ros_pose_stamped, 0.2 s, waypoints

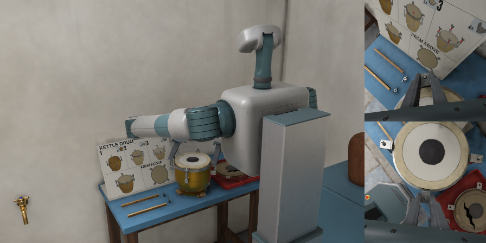R 480 -90 187, 14 14 -98, 70 -72 0, 22. L 654 80 187, 29 28 -92, 70 -72 0, 22. Base. Camera -806 794 950, 83 -45 -33, -48 -88 -3
right_pose: {position: {x: 0.4801, y: -0.0903, z: 0.1868}, orientation: {x: -0.922, y: -0.375, z: -0.092, w: 0.038}}
right_gripper: {position: 0.0219}
left_pose: {position: {x: 0.6543, y: 0.0797, z: 0.1870}, orientation: {x: -0.907, y: -0.370, z: -0.188, w: 0.076}}
left_gripper: {position: 0.0219}
base: {forward: 0.0000, left: 0.0000, turn_left: 0.000}

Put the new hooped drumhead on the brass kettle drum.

right_pose: {position: {x: 0.4799, y: -0.0903, z: 0.1850}, orientation: {x: -0.922, y: -0.375, z: -0.088, w: 0.038}}
right_gripper: {position: 0.0459}
left_pose: {position: {x: 0.6540, y: 0.0796, z: 0.1851}, orientation: {x: -0.907, y: -0.370, z: -0.188, w: 0.076}}
left_gripper: {position: 0.0459}
base: {forward: 0.0000, left: -0.0001, turn_left: 0.000}
